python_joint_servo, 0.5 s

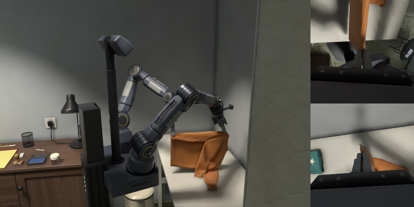R joints -5 40 13 79 -43 50 55, 628 -131 1024, 40 1 -91, -31 -94 -14, 3. L joints 4 30 47 113 -21 52 37, 325 -29 1024, -12 -36 -93, -29 -88 38, 4. Torso joints 532. Base. Camera -427 -1454 1702, 39 87 -29, 91 -42 -3
right.servo_j([-0.095, 0.696, 0.227, 1.379, -0.756, 0.866, 0.957])
right.gripper.move(0.003)
left.servo_j([0.064, 0.524, 0.824, 1.979, -0.369, 0.900, 0.649])
left.gripper.move(0.004)
torso.move(0.532)
base.move(0.000, 0.000, 0.000)

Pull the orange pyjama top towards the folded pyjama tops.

right.servo_j([-0.049, 0.602, 0.213, 1.498, -0.745, 0.829, 0.956])
right.gripper.move(0.000)
left.servo_j([-0.026, 0.537, 0.821, 2.000, -0.374, 0.871, 0.723])
left.gripper.move(0.000)
base.move(0.021, 0.015, 0.029)
